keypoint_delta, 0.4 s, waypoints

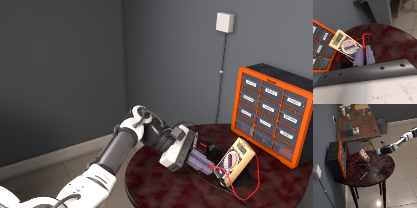R 139 494 625, 83 53 -16, -39 36 -85, 9. Camera 1320, 0 44 90, 100 -1 0

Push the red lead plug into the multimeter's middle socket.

R497504488505491526521479536
